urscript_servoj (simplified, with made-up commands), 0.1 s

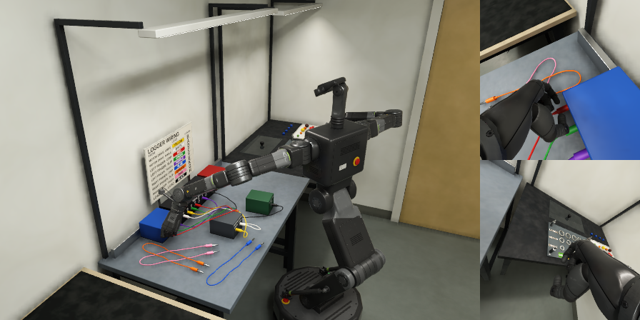R joints 73 90 -81 122 65 -51 36, 399 -385 1000, 0 0 -100, 100 8 0, 16, tips 17 25 106, 17 69 107, 6 44 74, -10 40 66, -22 39 60. L joints 84 88 -118 60 85 -46 109, 305 775 873, 43 -14 -89, 44 -83 34, 11, tips 17 -28 106, 18 -66 108, 7 -43 74, -10 -40 64, -21 -39 59. Torso joints 357. Base. Camera -1087 1389 1947, 72 -54 -43, -60 -80 -1
right: servoj([1.2696, 1.5745, -1.4135, 2.1239, 1.1282, -0.8823, 0.6227])
right: rq_move(212)
right: set_thumb([0.017, 0.025, 0.106])
right: set_index([0.017, 0.069, 0.107])
right: set_middle([0.006, 0.044, 0.074])
right: set_ring([-0.010, 0.040, 0.066])
right: set_little([-0.022, 0.039, 0.060])
left: servoj([1.4606, 1.5281, -2.0610, 1.0537, 1.4843, -0.8098, 1.9047])
left: rq_move(225)
left: set_thumb([0.017, -0.028, 0.106])
left: set_index([0.018, -0.066, 0.108])
left: set_middle([0.007, -0.043, 0.074])
left: set_ring([-0.010, -0.040, 0.064])
left: set_little([-0.021, -0.039, 0.059])
set_torso([0.357])
set_base([0.000, 0.000, 0.0000])

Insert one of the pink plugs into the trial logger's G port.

right: rq_move(211)
right: set_middle([0.006, 0.044, 0.075])
right: set_little([-0.021, 0.039, 0.060])
left: servoj([1.5285, 1.6103, -1.9791, 1.1455, 1.3849, -0.9279, 1.9052])
left: rq_move(213)
left: set_thumb([0.017, -0.025, 0.106])
left: set_index([0.018, -0.069, 0.108])
left: set_ring([-0.010, -0.040, 0.066])
set_base([0.000, 0.000, -0.0003])
